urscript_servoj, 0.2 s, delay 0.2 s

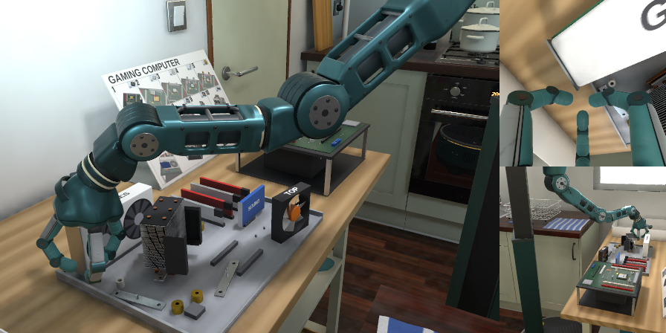R joints -20 45 49 -12 -49 -153, 678 208 63, 12 12 -99, -99 1 -12, 26, tips 0 -25 137, 16 9 137, -17 10 137. Torso joints 674. Base. Camera 431 759 488, 0 -91 -41, -100 0 0
servoj([-0.3456, 0.7934, 0.8638, -0.2159, -0.8553, -2.6765])
rq_move(211)
set_thumb([0.000, -0.025, 0.137])
set_index([0.016, 0.009, 0.137])
set_middle([-0.017, 0.010, 0.137])
set_torso([0.674])
set_base([0.000, 0.000, 0.0000])

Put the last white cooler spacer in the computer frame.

rq_move(222)
set_thumb([0.000, -0.022, 0.136])
set_index([0.014, 0.008, 0.136])
set_middle([-0.015, 0.008, 0.136])
set_base([0.000, 0.000, 0.0002])
